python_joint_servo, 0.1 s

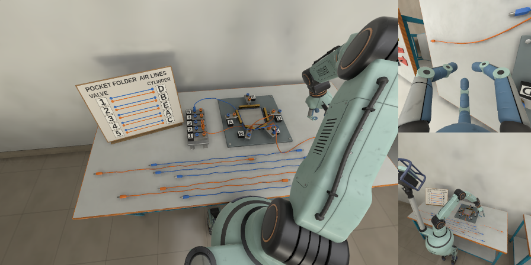R joints 30 44 90 -47 45 -51, 435 -419 950, -17 -54 -83, 51 67 -54, 33, tips 0 -25 147, 21 12 147, -21 12 147. Torso joints 315. Base. Head -5 60. Camera 36 204 1551, 50 -4 -87, -9 -100 0
arm.servo_j([0.528, 0.766, 1.564, -0.819, 0.789, -0.891])
arm.gripper.move(0.033)
arm.move_thumb(0.000, -0.025, 0.147)
arm.move_index(0.021, 0.012, 0.147)
arm.move_middle(-0.021, 0.012, 0.147)
torso.move(0.315)
base.move(0.000, 0.000, 0.000)
head.move(-0.087, 1.046)

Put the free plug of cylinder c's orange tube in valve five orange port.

arm.servo_j([0.616, 0.814, 1.541, -0.974, 0.690, -0.975])
arm.move_thumb(0.000, -0.024, 0.147)
arm.move_index(0.022, 0.013, 0.147)
